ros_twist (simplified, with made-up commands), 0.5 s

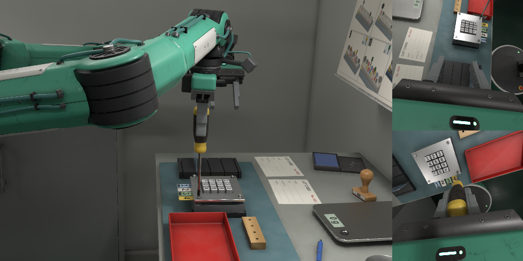R 603 -37 216, -3 0 -100, -14 -99 0, 29. L 690 224 196, -1 -70 -72, -100 1 0, 52. Base. Camera 485 -1105 559, 10 95 -31, 100 -9 3

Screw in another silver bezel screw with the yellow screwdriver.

right_twist: {linear: {x: 0.001, y: 0.026, z: 0.013}, angular: {x: 0.00, y: 0.01, z: 1.84}}
right_gripper: {position: 0.019}
left_twist: {linear: {x: 0.000, y: 0.000, z: 0.000}, angular: {x: 0.00, y: 0.00, z: 0.00}}
left_gripper: {position: 0.052}
cmd_vel: {linear: {x: 0.000, y: 0.000}, angular: {z: 0.000}}
